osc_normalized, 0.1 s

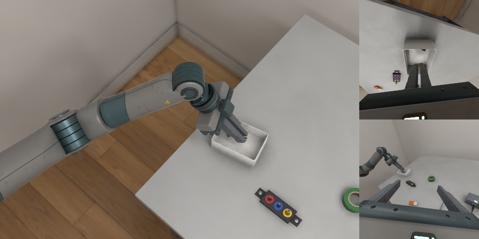R 437 -567 238, 71 55 -45, 43 -84 -34, 128. L 696 -149 61, 14 -52 -85, 98 22 2, 8. Camera 210 -312 1147, 37 27 -89, 52 -85 -5

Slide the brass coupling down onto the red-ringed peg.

[0.000, 0.000, 0.000, 0.000, 0.000, 0.000, -1.00, -0.028, -0.028, 0.031, 0.002, -0.116, -0.150, 1.00]
